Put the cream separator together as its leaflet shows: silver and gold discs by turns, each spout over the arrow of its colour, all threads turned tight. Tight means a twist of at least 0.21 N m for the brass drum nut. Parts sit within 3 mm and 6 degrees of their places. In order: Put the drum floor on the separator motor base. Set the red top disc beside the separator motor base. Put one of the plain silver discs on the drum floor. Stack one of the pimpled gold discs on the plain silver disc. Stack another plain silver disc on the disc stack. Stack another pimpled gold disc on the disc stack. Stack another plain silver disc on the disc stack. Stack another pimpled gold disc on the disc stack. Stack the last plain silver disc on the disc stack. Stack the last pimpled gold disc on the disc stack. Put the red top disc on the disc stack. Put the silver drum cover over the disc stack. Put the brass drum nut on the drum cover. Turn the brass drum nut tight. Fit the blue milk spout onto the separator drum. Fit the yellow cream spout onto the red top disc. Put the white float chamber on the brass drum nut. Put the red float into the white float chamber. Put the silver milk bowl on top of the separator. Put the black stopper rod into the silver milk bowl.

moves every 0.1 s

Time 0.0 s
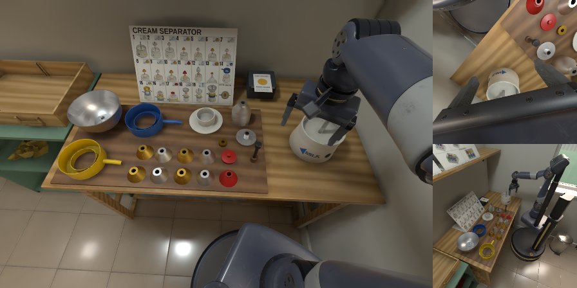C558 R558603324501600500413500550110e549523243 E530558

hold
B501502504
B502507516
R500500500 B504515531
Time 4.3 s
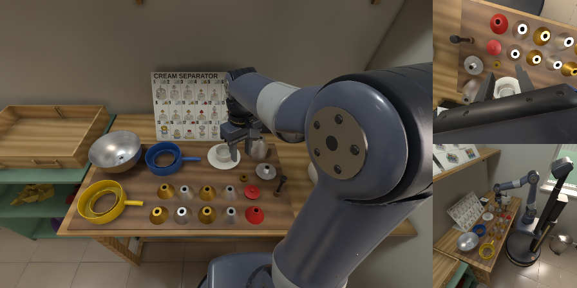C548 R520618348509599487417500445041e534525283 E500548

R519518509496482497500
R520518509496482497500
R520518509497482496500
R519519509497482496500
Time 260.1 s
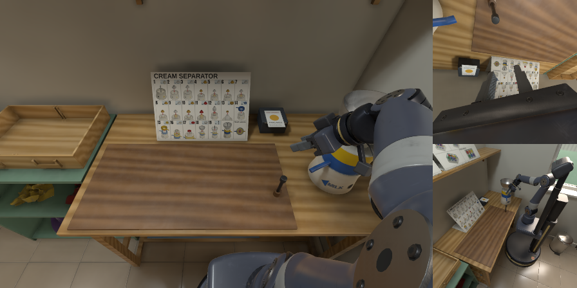C548 R555600343464582545422500438037e531524252 E500548

R501546500
R501545500
R501545499
R500544499
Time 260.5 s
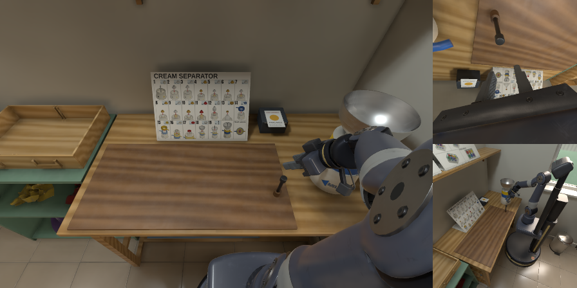C548 R555620343464582545422500438037e537523261 E500548

R500536499
R500526500
R501514500500501499500
hold
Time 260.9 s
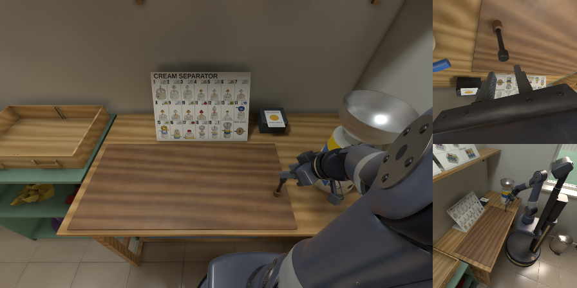C548 R555630343465582545422500438037e542523268 E500548

hold
hold
R500500500
R500501500
R499504499
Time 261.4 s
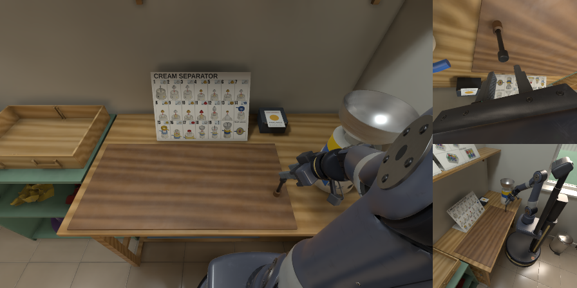C548 R555630343465582545421501438037e542523268 E500548

R498509498
R498515498
R499519499
R500517499
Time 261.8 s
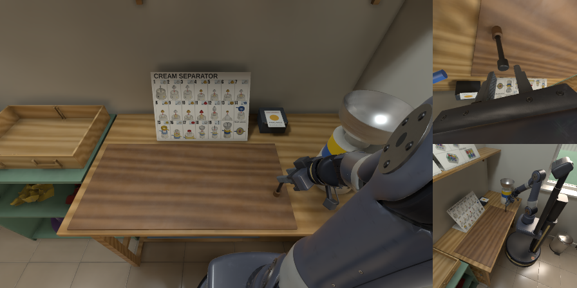C548 R554636343465582545422500438037e545523272 E500548

R500511500
R500505499
hold
hold
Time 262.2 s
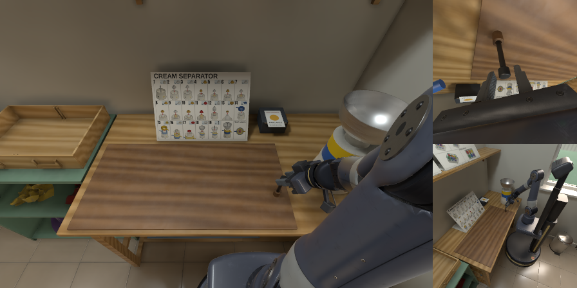C548 R554639343465582545421501438037e547524275 E500548

R500500500500500500492
hold
R500500500500500500492
hold
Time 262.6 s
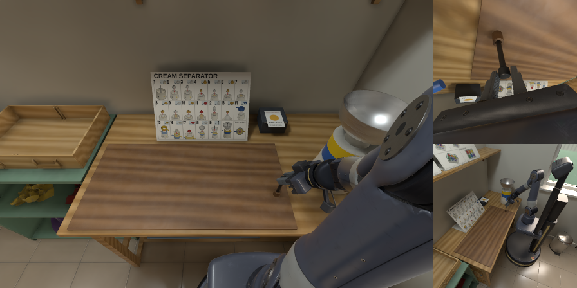C548 R554639343465582545421501438023e547524275 E500548

R500499500500500500492
hold
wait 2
R501500500500500500492
hold
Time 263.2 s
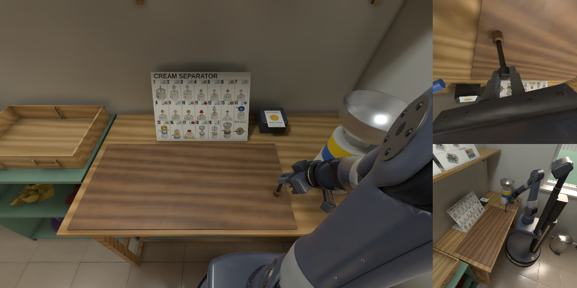C548 R554639343465582545421501438020e547524275 E500548

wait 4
R500500500
hold
hold
R500493500
R500484500
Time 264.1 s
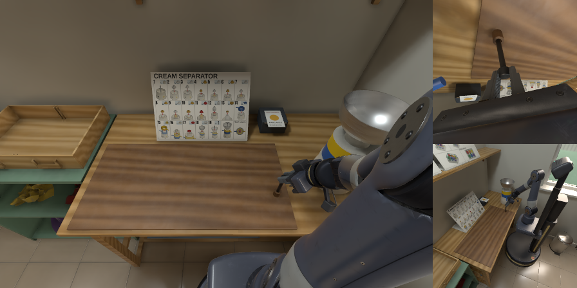C548 R554637343465582545421501438020e546524274 E500548

R500471500
R500459501
R500450500
R500445500
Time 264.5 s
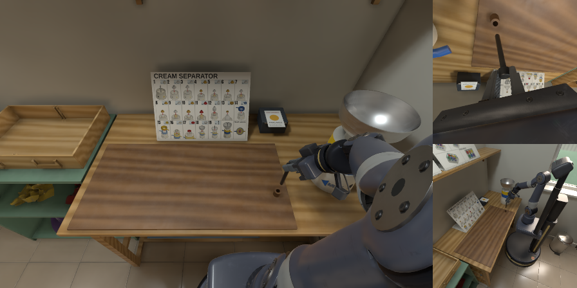C548 R554618343465582545421501438020e537523261 E500548

R500444500500500501500
R500445501
R501444501
R500444501
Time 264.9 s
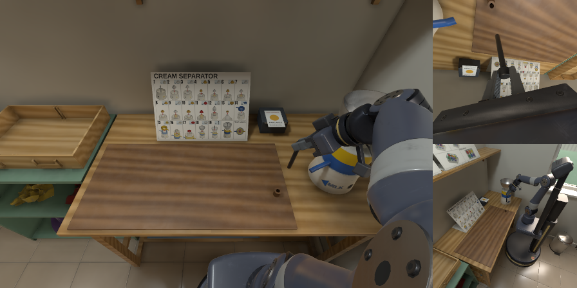C548 R554594343465582545421500439020e530524251 E500548

R500444501500499501500
R501444501
R504446502
R508447504
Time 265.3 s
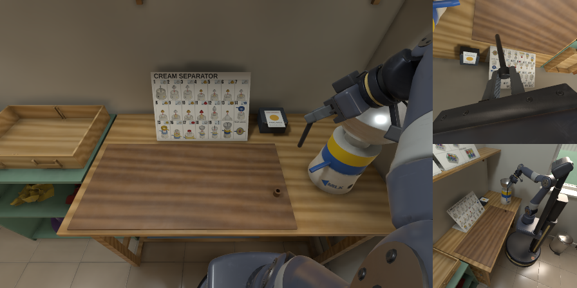C548 R555570343465582545421500438020e528525248 E500548

R517451507
R528456511500501500500
R540468515501502500500
R548480518501502500500
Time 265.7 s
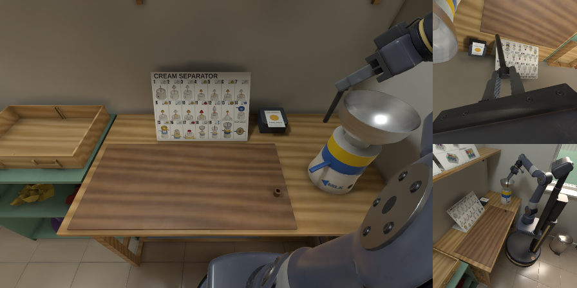C548 R568553348466582546420500440020e534523258 E500548

R552489520500502500500
R554495521500502500500
R554498520501502500500
R552500519501503500500
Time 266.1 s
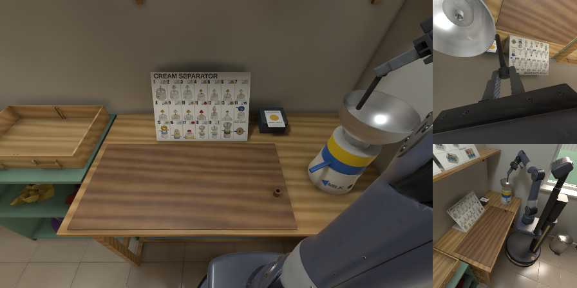C548 R591550356467582547418500442020e549524273 E500548

R549506518
R544514517500502500500
R534522513500502500500
R522526508
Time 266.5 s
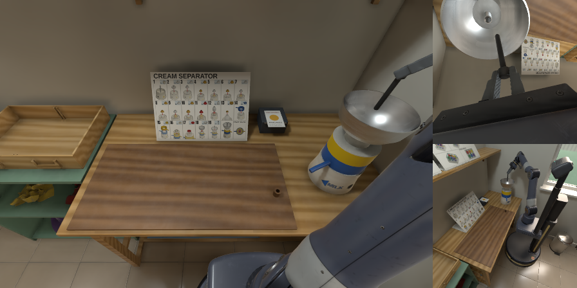C548 R608557363468582547417499444020e563529283 E500548

R513529504
R508531502
R504525501500501500500
R501517500
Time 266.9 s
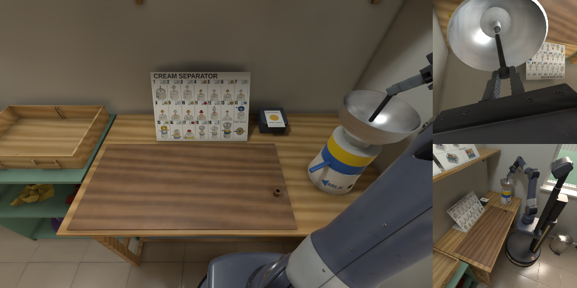C548 R611569364468582548417499445020e565529284 E500548

R500509499
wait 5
R499499499
hold
hold
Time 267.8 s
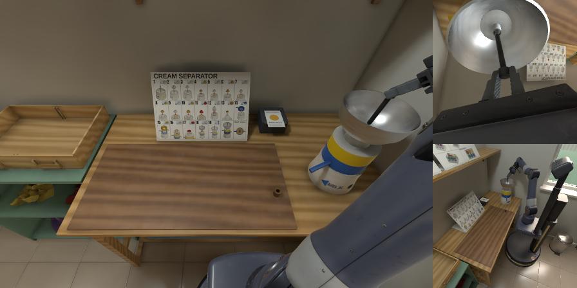C548 R611570364468582548416500445020e565529284 E500548

R499500500
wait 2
R499501499
R499503498
R499507498
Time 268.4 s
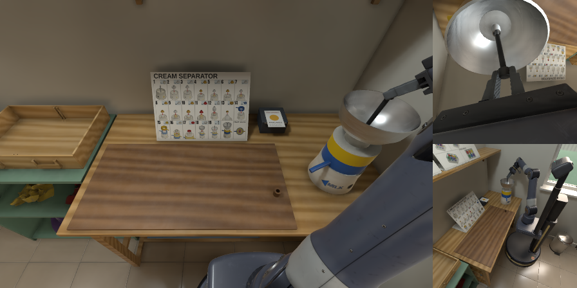C548 R611571364468582548416500445020e564529284 E500548

R500510499
R500511499
R499511499
R499509500
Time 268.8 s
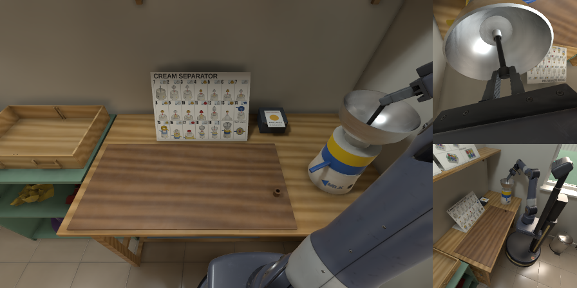C548 R611576363468582548416500445020e564529284 E500548

R500506500
hold
hold
R499500500500500500525
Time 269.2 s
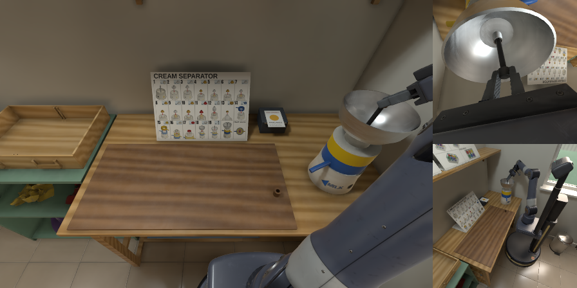C548 R611577364468582548417500445020e564529284 E500548

hold
R500500500
hold
hold
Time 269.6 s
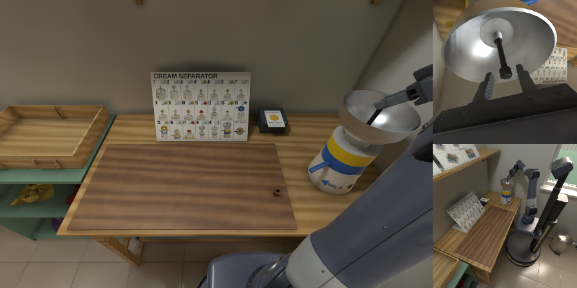C548 R611577364468582548417500445045e564529284 E500548

hold
R500499499
R501494496
R504487492
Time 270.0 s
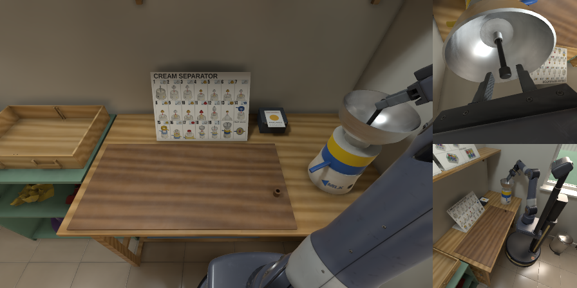C548 R611576363468582548417500445045e564529283 E500548

R506479486
R506473480
R496475473
R485480468
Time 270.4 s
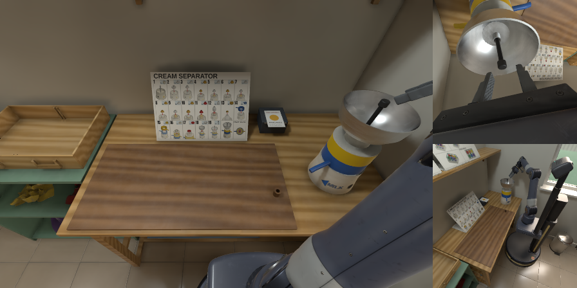C548 R612567355468582548416500445045e562528280 E500548

R476485465
R474488465
R479492474
R487495484
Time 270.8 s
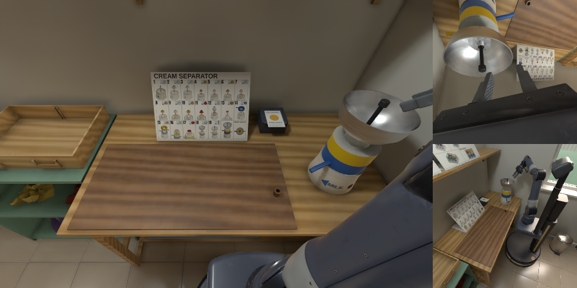C548 R603562341469582548416500445045e551524271 E500548

R494498493
R499499498
hold
R500500500
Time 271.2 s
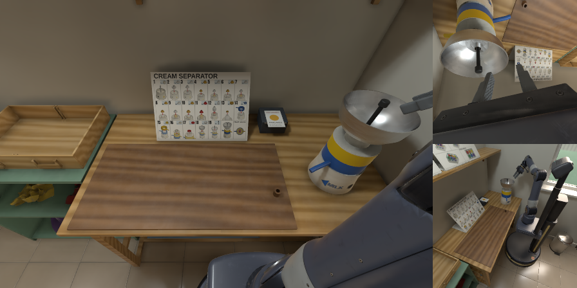C548 R601561339468582548416500445045e549524269 E500548

hold
hold
hold
hold
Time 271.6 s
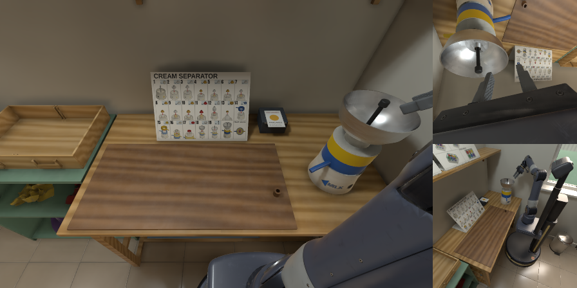C548 R601561339468582548416500445045e549524269 E500548

hold
hold
hold
hold
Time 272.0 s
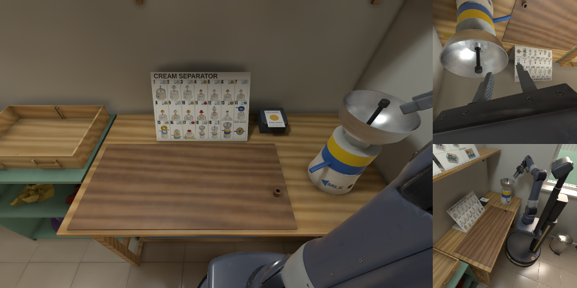C548 R601561339468582548416500445045e549524269 E500548

done
